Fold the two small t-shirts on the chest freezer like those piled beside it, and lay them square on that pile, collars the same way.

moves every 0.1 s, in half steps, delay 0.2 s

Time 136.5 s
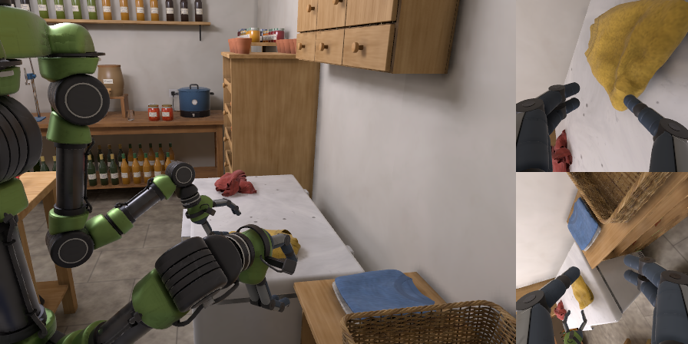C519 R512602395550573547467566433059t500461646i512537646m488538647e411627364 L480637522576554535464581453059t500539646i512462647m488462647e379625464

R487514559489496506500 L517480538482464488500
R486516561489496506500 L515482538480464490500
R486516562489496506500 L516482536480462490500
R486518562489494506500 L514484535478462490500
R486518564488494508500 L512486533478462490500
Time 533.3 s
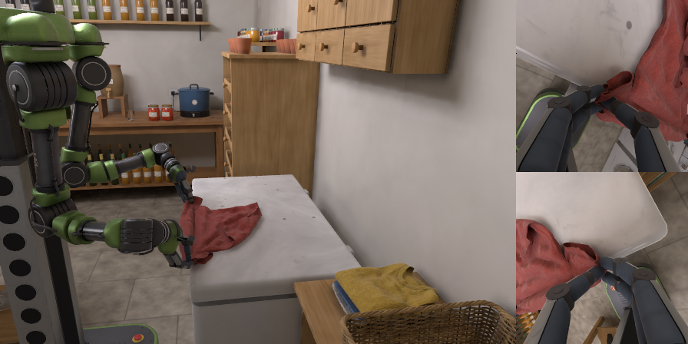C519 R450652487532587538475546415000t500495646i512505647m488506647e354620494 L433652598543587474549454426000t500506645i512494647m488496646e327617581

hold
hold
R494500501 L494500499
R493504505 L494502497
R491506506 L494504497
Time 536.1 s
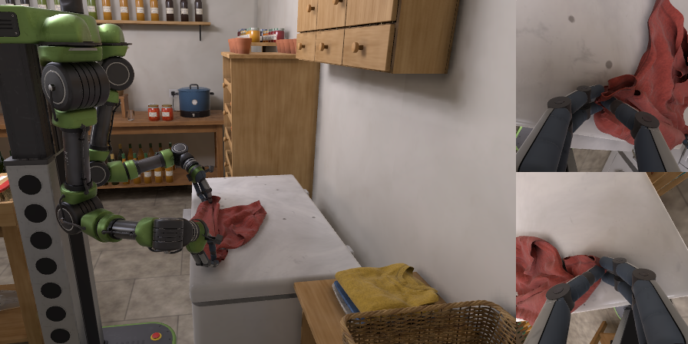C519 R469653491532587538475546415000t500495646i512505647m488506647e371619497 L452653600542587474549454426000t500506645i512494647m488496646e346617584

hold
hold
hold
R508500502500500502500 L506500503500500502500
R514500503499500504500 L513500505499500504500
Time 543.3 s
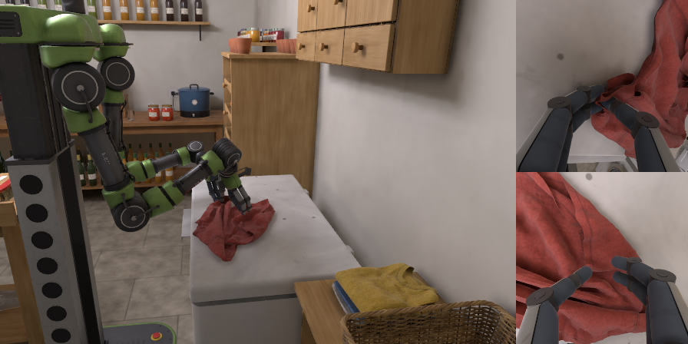C519 R488640553535594500551481416030t500476645i512523646m488523646e407618500 L463653604533590472554458427000t500506645i512494647m488496646e359620593

R501538506506490511500
R500538502
R500540500502496502500
R498538500
R498532500
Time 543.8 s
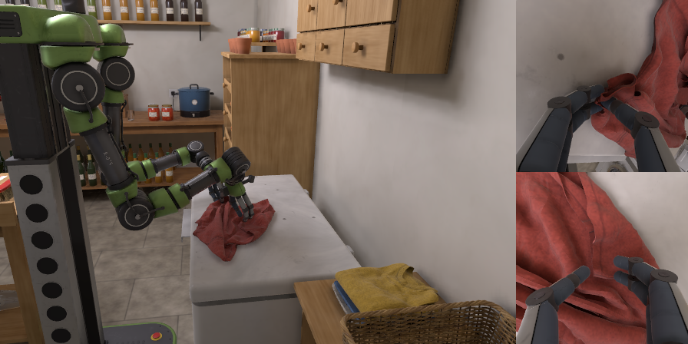C519 R488648555527596506558488419032t500475646i512524646m488523646e409617500 L463653604533590472554458427000t500506645i512494647m488496646e359620593

R498522500
hold
hold
hold
hold
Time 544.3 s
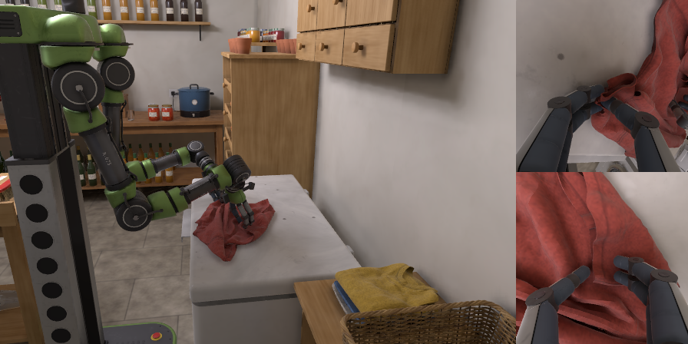C519 R488654555527596506559488420032t500475646i512524646m488523646e408618500 L463653604533590472554458427000t500506645i512494647m488496646e359620593

R493498505496502497500t500504500i500496500m500497500
R488498510493502495500t500505500m500496500
R488498512491504492500t500505500i500495500
R490498510491504492500t500505500i500495500m500496500
R492498511489504492500t500505500i500495500m500496500
R492498509489504492500t500505500i500495500m500496500
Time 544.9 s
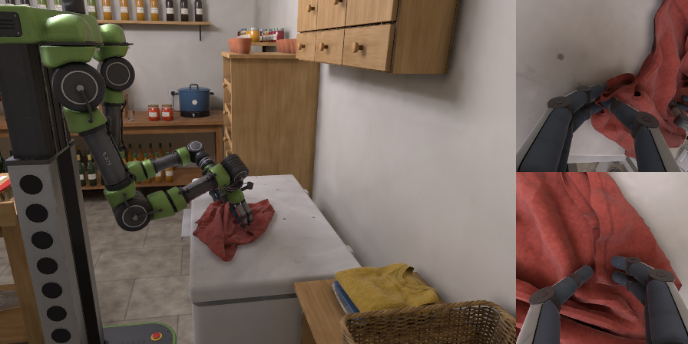C519 R487654556530595502557484420023t500480646i512520646m488520646e407618500 L463653604533590472554458427000t500506645i512494647m488496646e359620593

Rt500505500i500495500m500496500
Rt500505500i500495500m500496500
R496498499498500498500t500505500i500495500m500496500
Rt500505500i500495500m500496500
R498500500t500505500i500495500m500496500
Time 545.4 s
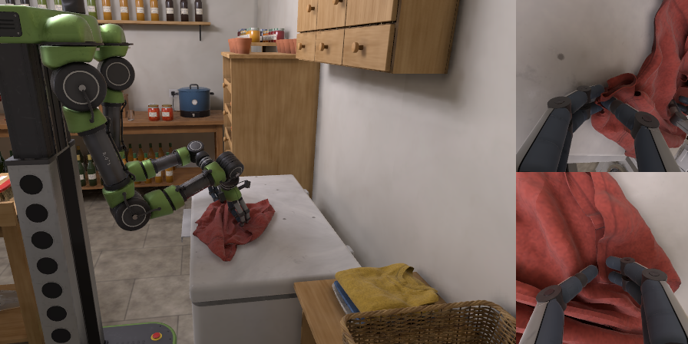C519 R486654558534594497555477419011t500486646i512513647m488515646e406618501 L463653604533590472554458427000t500506645i512494647m488496646e359620593

Rt500505500i500495500m500496500
Rt500505500i500495500m500495500
Rt500505500i500495500m500495500
Rt500505500i500495500m500495500
Ri500494500m500495500
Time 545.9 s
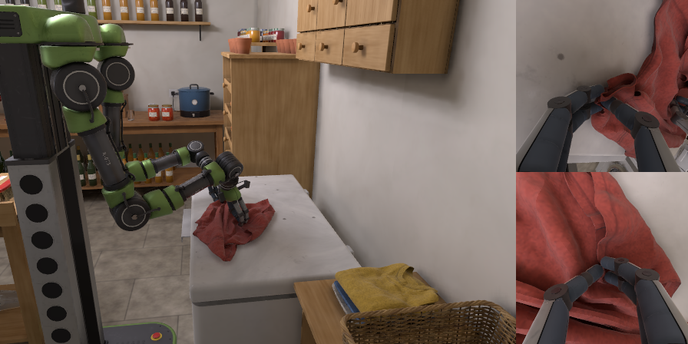C519 R486654558535594496555477420000t500494646i512506647m488510647e405618501 L463653604533590472554458427000t500506645i512494647m488496646e359620593

Ri500495499m500494499
Rm500493499
Rt500509496i500494497m500494497
Rt500519490i500485493m500486493
R498498498t500528482i500478488m500479488
R500494498t500530480i500476486m500476487
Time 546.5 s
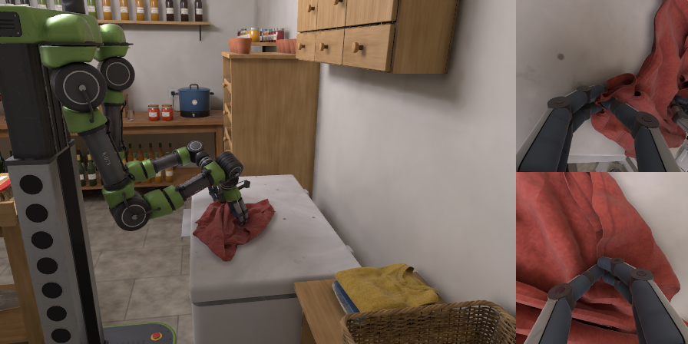C519 R486654558535594496555477420000t500495647i512503648m488507648e405618501 L463653604533590472554458427000t500506645i512494647m488496646e359620593

R503488496
R507480495t500527482
R509476494
R509474494
R509474494
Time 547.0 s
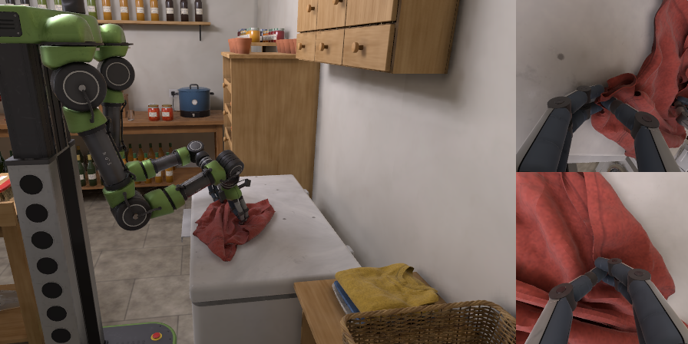C519 R487651557535594496555477420000t500499645i512499646m488506647e407618501 L463653604533590472554458427000t500506645i512494647m488496646e359620593

R509476494
R507480493
R505486497
Ri500480488
hold
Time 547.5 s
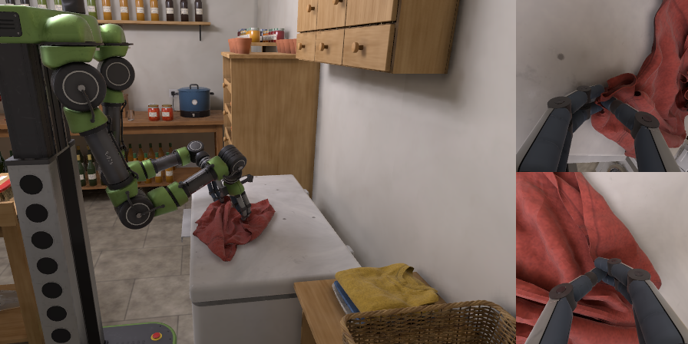C519 R489647556535594497555477420000t500499645i512499646m488506647e409617502 L463653604533590472554458427000t500506645i512494647m488496646e359620593

hold
hold
R508492491502500500500
R515486487504500503500
R524480480506500503500
R528476479507500503500
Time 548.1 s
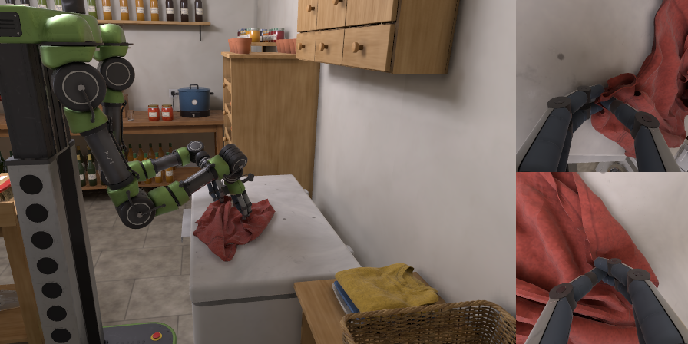C519 R491646555534594497555478419000t500499645i512499646m488506647e410617502 L463653604533590472554458427000t500506645i512494647m488496646e359620593

R535474474507500503500
R538474473509500504500
R542474471509500504500
R546474470511502504500
R549480469511500506500
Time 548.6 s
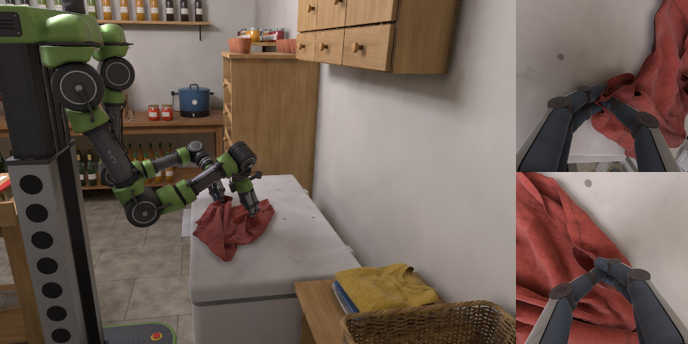C519 R497642551532595502555483418000t500499645i512499646m488506647e414616502 L463653604533590472554458427000t500506645i512494647m488496646e359620593

R553484467511500506500
R557490468511502504500
R561494469512504502500
R563500469512506502500
R565502468512506502500
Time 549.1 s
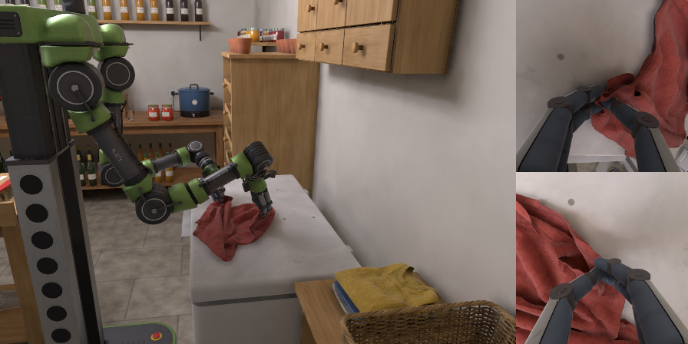C519 R509638545528595510555493417000t500499645i512499646m488506647e425612501 L463653604533590472554458427000t500506645i512494647m488496646e359620593

R569502468512506502500
R569504468512506502500
R569504468512504500500
R569504468512506500500
R567506470510506500500
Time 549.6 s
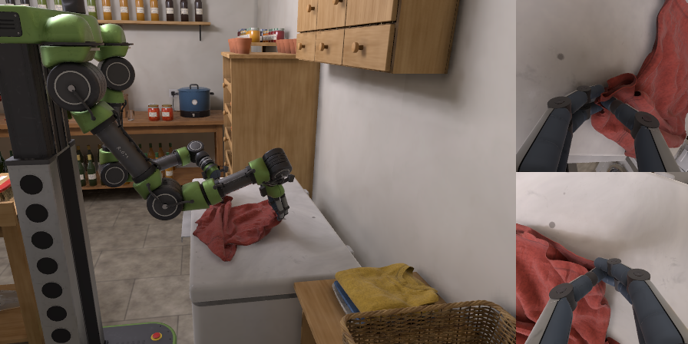C519 R522639539526595516552500414000t500499645i512498646m488506647e433608499 L463653604533590472554458427000t500506645i512494647m488496646e359620593

R564508472510506502500
R560512473510506500500
R558516474510506500500
R554520474510504500500
R552522475508504500500
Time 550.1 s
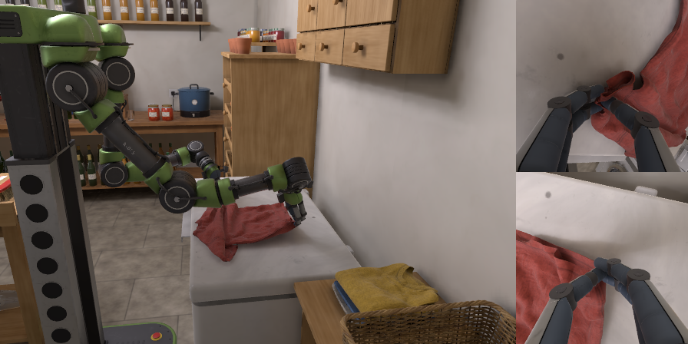C519 R536641534526594523548507413000t500500645i512498646m488506647e444601496 L463653604533590472554458427000t500506645i512494647m488496646e359620593

R547524476508504500500
R545524480508504502500
R540524483508504502500
R538522483506504501500
R531522486506504499500
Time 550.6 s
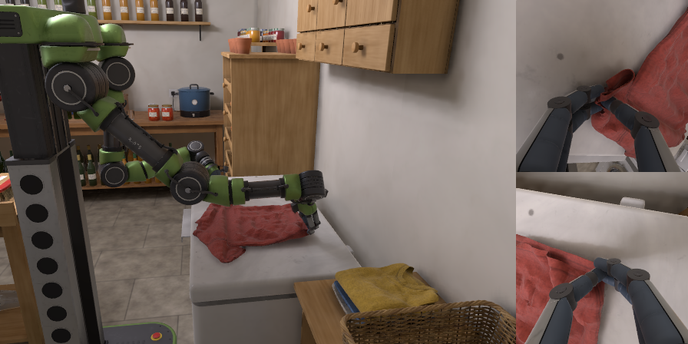C519 R547646529526593528546513412000t500500644i512498646m488506647e453593493 L463653604533590472554458427000t500506645i512494647m488496646e359620592

R527518487504504499500
R518512491
hold
hold
hold
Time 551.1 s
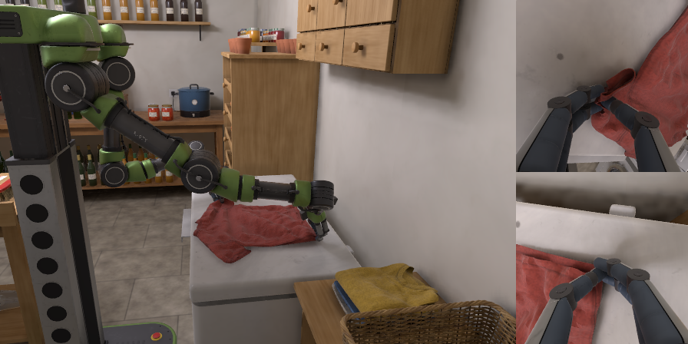C519 R553651527526592530544517412000t500500644i512498646m488506647e461584491 L463653604533590472554458427000t500506645i512494647m488496646e359620592

hold
hold
hold
hold
hold
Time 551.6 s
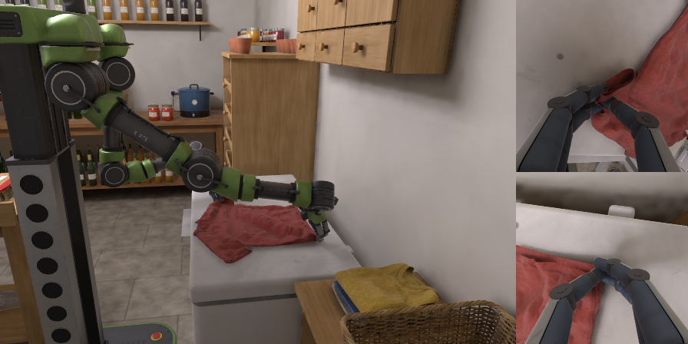C519 R553651527527592530544516411000t500500644i512498646m488506647e462583491 L463653604533590472554458427000t500506645i512494647m488496646e359620592

R496496501
hold
hold
R496498499
R496498499502500500500
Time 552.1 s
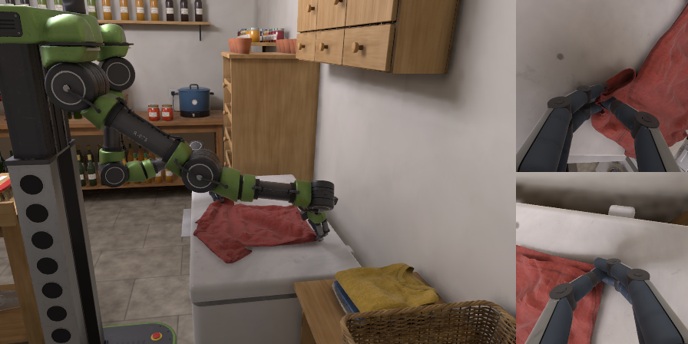C519 R553651527527592530543516411000t500500644i512498646m488506647e461583491 L463653604533590472554458427000t500506645i512494647m488496646e359620592

hold
L498500500504500503500t500477486i500518490m500516491
L498500502507502507500t500498496i500499497m500497498
L499500504510502510500t500520500i500480499m500481500
R498498500502500498500 L499500504510504512500t500527501i500479500m500474501
L499502504511504514500t500528501i500474501m500473501
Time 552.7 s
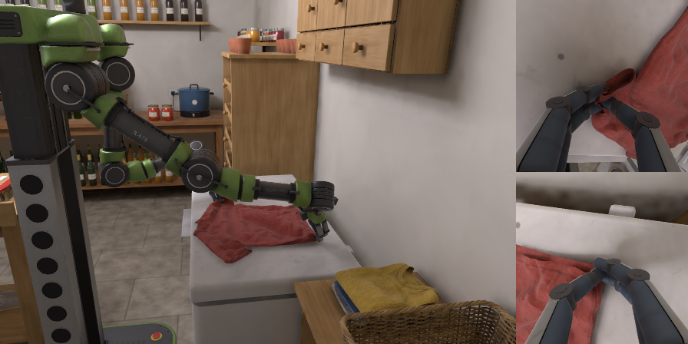C519 R553651527526591531543517412000t500500644i512498646m488506647e461583491 L463654604530592474555462426000t500509644i512491645m488492645e360620593

R498498500502502498500 L497504506511504514500t500514500i500485500m500485500
R496498499502502500500 L496506509511504514500i500493500m500490501
R496498499504502501500 L494506509511504514500i500497500m500492501
L494506511511504514500t500499500i500497501m500492501
R498498502504502499500 L494506511511504514500m500491501
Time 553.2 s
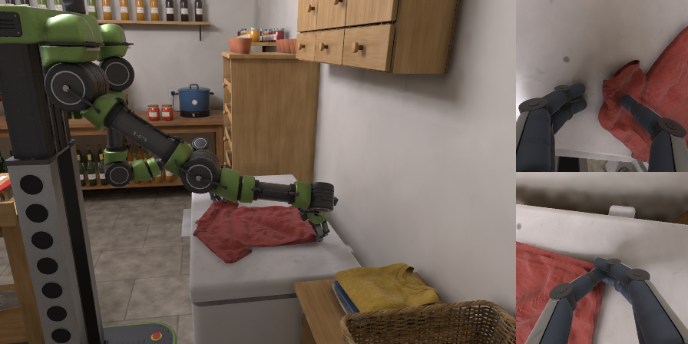C519 R553651526527591532543519412000t500500644i512498646m488506647e461583491 L463654606520596481556473421046t500534645i512470646m488472646e364621596

L494504511512506512500i500496501m500491502
R498498502504502499500 L494504511510506512500m500492502
L494502511510506514500m500492502
R498498500504502499500 L496500511511504514500
L497488507512502510500
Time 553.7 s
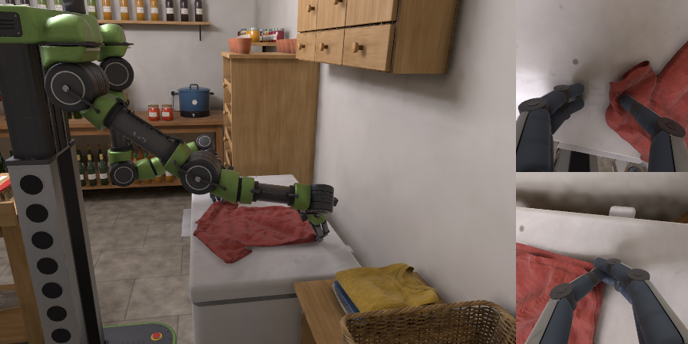C519 R553651527528590534542521412000t500500644i512498646m488506647e461584490 L462655608510599489555485418049t500533645i512467647m488468646e368621598

R496498499504502499500 L495468503511500504500i500501500
L498450498511498498500m500501500
R496496499504502499500 L497440493511498494500m500505499
R498496500504502499500 L501440486511498494500
R498498498504502499500 L502446478509498496500m500504499
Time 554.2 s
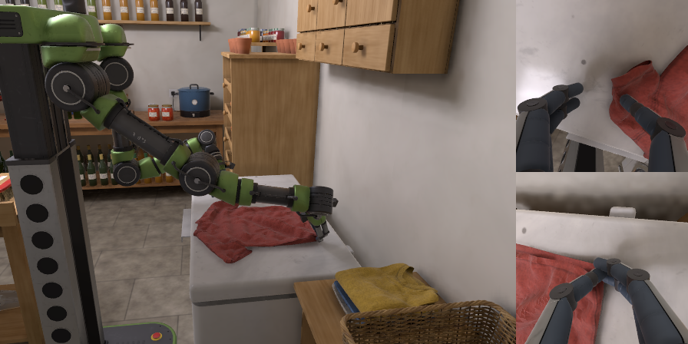C519 R553651527528589536541523412000t500500644i512498646m488506647e460585490 L462648609507600497555494417051t500533645i512467647m488464647e370621598

R498498498504502499500 L507452463507496497500
R498498498504502499500 L511458441502496498500
R496498499504502499500 L517462420500496500500
R496498499504502499500 L521468402500496500500
R496498499504502499500 L523476392500496500500
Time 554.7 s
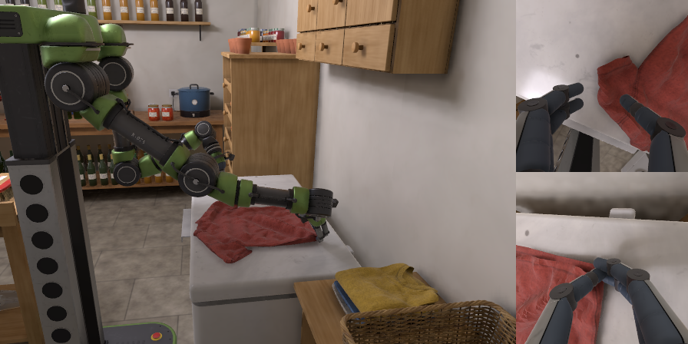C519 R553651526529587538540525412000t500500644i512498646m488506647e460586489 L464639600508600502557496418049t500533645i512467647m488467646e372621599

R498498500504502499500 L521486390500496502500
R498498500504502501500 L521492392
R496498499504502501500 L519496392501498504500
R496496499504502499500 L519498392501498506500
R496498499504502499500 L519500392501498506500
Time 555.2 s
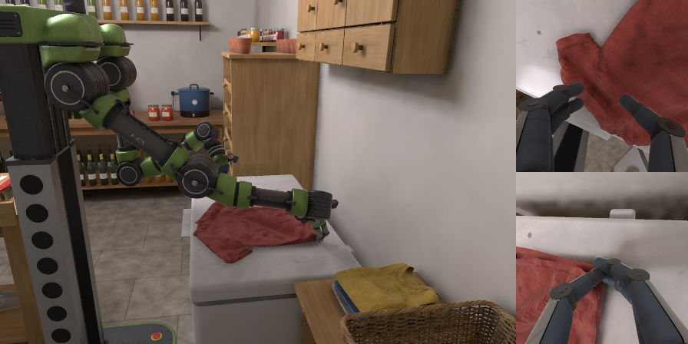C519 R553651526530586541538528412000t500500644i512498646m488506647e459586488 L469636578507600503559498419049t500533645i512467647m488467646e378621598

R498498500504502499500 L521500392501498506500
R498498502504502499500 L520500394501498506500
R498498502504502499500 L518502394501498504500
L518502397501498504500
R496496501504502499500 L515504399501498504500
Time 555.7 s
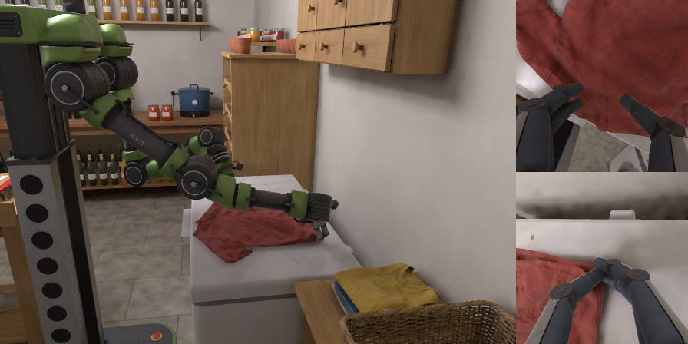C519 R554651526531585543537530412000t500500644i512498646m488506647e458587488 L473636556502600504560502420049t500533645i512467647m488467646e388619592

L516504403501498504500
L515504409501500504500
R498496500502500500500 L514504415501500504500
R498498500504500501500 L511504421501500504500
L510506427501498504500
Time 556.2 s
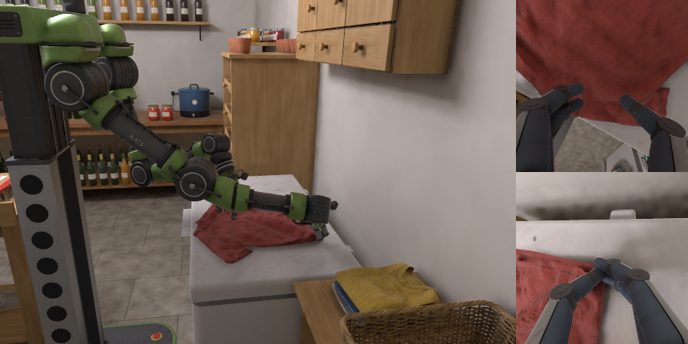C519 R553651526532584544537532413000t500500644i512498646m488506647e458588487 L477637536498600506561506421049t500533645i512467647m488467646e397616584

R498498502502502498500 L509506432
R496496501502502498500 L507506440500498502500
L504504456
L501500476500500502500
hold
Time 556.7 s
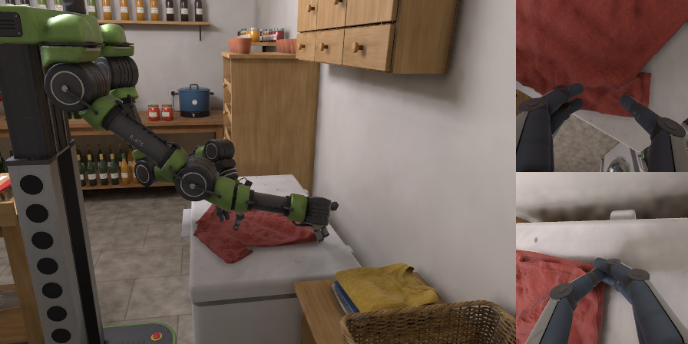C519 R553651526532583546536534413000t500500644i512498646m488506647e458588487 L479639522495600507561508421049t500533645i512467647m488467646e403612577

L498498500
hold
R498498502
hold
hold
hold
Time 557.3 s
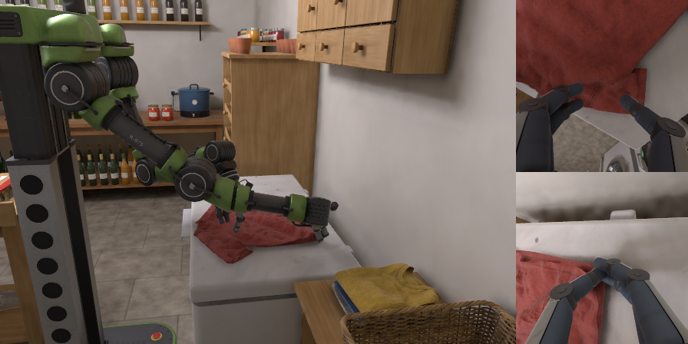C519 R553651526532583546536534413000t500500644i512497646m488506647e458588487 L479639521494600507561509421049t500533645i512467647m488467646e404612576

hold
hold
R495496503
L497500504
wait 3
R497498504
R495498505 B500498500
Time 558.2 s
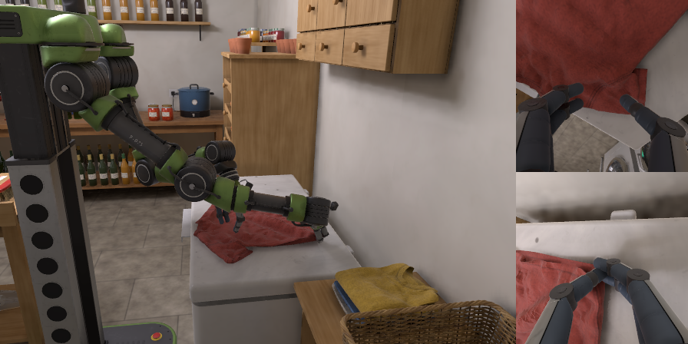C519 R553651526532583546536534413000t500500644i512497646m488506647e458588487 L479639521494600507561509421049t500533645i512467647m488467646e404612576

R494498511 B501496500
R491498515 B502494500
R490498520 B502491500
R487498526 B503489500
R484498532 B503487500
R483496533 B503486500
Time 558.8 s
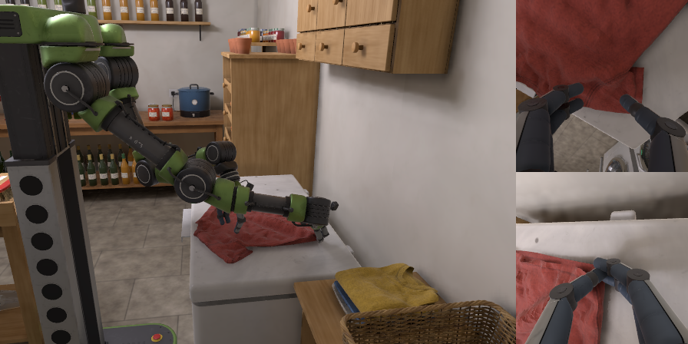C519 R554651526532583546536534413000t500500644i512497646m488506647e458589486 L480639519494600507561509421049t500533645i512467647m488467646e405612574

R483498537 L498498502 B503485500
R481498537 B504486500
R483498537 B504486500
R483498535 B504487500
R485498534 B503488500
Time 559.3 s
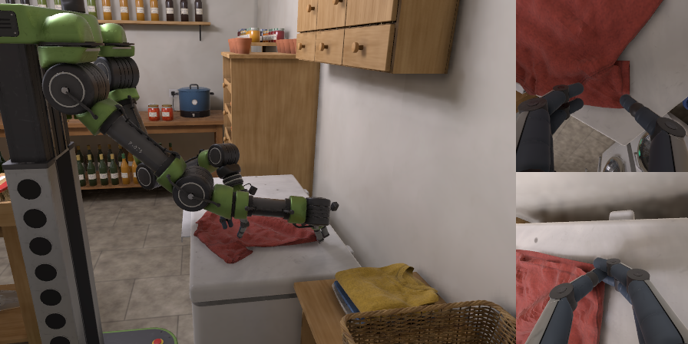C519 R554651526532583546536534413000t500500644i512497646m488506647e457594481 L483639511495600507561509421049t500533645i512467647m488467646e408612565

R486496530 B502490500
R487496524 B502492500
R488496520 B502494500
hold
hold
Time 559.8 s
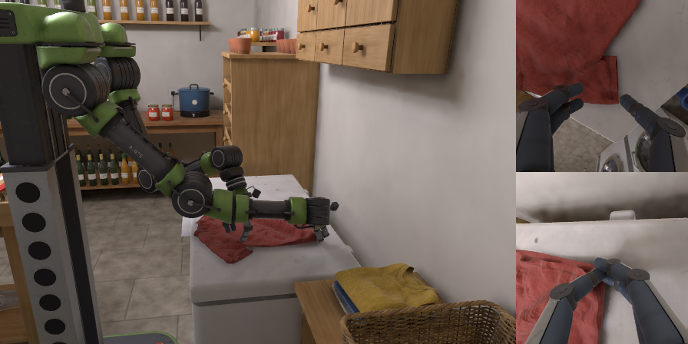C519 R554650526532583546536534413000t500500644i512497646m488506647e456596478 L485639505494600507561509421049t500533645i512467647m488467646e410612560

hold
hold
R498498502
hold
hold
